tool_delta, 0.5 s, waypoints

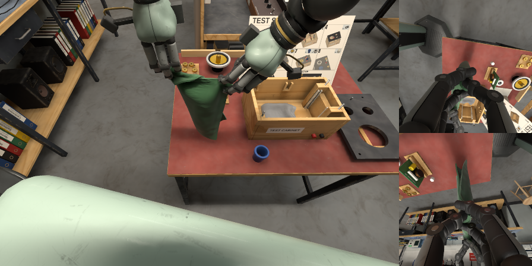R 73 301 331, -51 86 11, -17 2 -99, 0, tips 0 -4 143, 23 -11 141, 0 12 149, -23 -9 142. L -74 272 353, 8 100 1, -9 0 100, 0, tips 0 2 143, 23 10 141, 0 -12 149, -23 5 142. Base. Camera 1404, 0 85 53, 100 0 0

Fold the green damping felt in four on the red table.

R507507482492520490500t500517490i500499499m500480492r500499499 L498479520501504514500t500485491i500500500m500519493r500500500 B500500500
